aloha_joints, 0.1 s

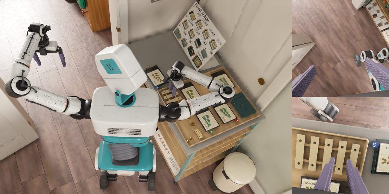R joints 104 72 -100 132 -85 89 -57, 331 -282 62, 1 0 -100, 90 44 1, 30. L joints 11 134 4 98 136 -98 9, 324 433 313, 0 0 -100, 0 -100 0, 128. Torso joints 315. Base. Camera -583 -67 1476, 52 -3 -85, 2 -100 4
[0.184, 2.337, 0.076, 1.706, 2.367, -1.712, 0.151, 1.00, 1.815, 1.261, -1.754, 2.310, -1.488, 1.556, -0.986, 0.23, 0.315, 0.000, 0.000, 0.000]

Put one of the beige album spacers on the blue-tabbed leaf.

[0.183, 2.338, 0.076, 1.706, 2.368, -1.712, 0.151, 1.00, 1.798, 1.258, -1.762, 2.311, -1.508, 1.540, -0.980, 0.23, 0.315, 0.000, 0.000, 0.000]
